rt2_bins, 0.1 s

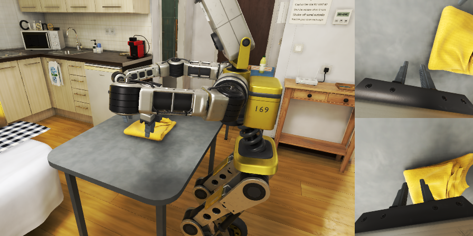R 541 -22 86, -10 -8 -99, -7 -99 8, 31. L 377 80 87, 17 -10 -98, -7 -99 8, 31. Base. Camera 11 862 545, 27 -87 -41, -95 -30 2

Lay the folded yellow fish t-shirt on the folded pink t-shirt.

0 129 130 126 128 128 128 182 126 120 126 127 129 128 184 128 128 128
